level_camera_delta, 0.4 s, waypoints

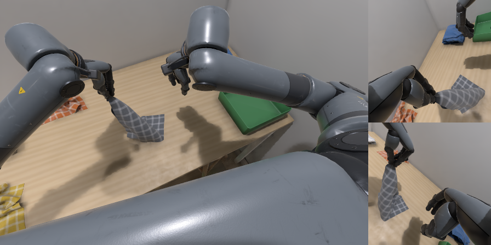R -12 402 334, 5 99 -13, -49 14 86, 34, tips 17 21 124, 26 72 124, 6 72 124, -15 72 121. L -234 421 321, -3 99 -17, -17 -17 -97, 0, tips 14 -38 124, 24 -51 125, 6 -51 125, -13 -48 121. Base. Camera 661, 0 89 46, 100 0 0

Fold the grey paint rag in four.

R477520485506518499501t500500500i500500500m500500500r500499500 L466532526504517498500t507468486i498518492m500510495r500500500 B500500500
